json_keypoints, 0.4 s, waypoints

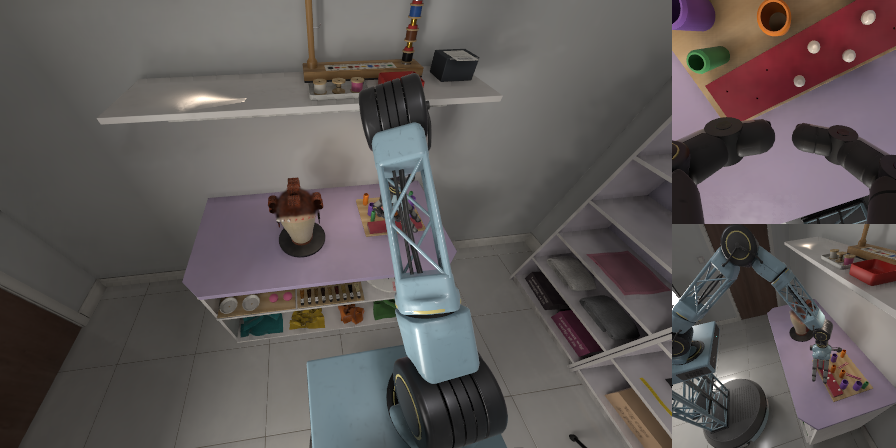R 754 -165 108, 8 -1 -100, -52 -85 -3, 12, tips 0 -19 158, 30 123 158, 0 16 160, -30 123 159. Base. Camera 18 191 939, 66 -10 -74, -15 -99 0
{"arm": {"points": [744.9, -163.3, 228.1, 762.7, -150.9, 108.9, 745.7, -178.5, 107.9], "thumb": [0.0, -19.2, 157.9], "index": [30.3, 123.4, 158.2], "middle": [0.0, 16.5, 159.8], "ring": [-30.3, 122.7, 158.9]}, "base": [0.0, 0.0, 0.000]}

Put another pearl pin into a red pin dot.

{"arm": {"points": [769.9, -189.9, 196.5, 778.9, -175.8, 76.6, 762.7, -203.9, 76.4], "thumb": [0.0, -19.3, 158.0], "index": [30.3, 125.8, 156.5], "middle": [0.0, 16.7, 159.9], "ring": [-30.3, 125.0, 156.6]}}
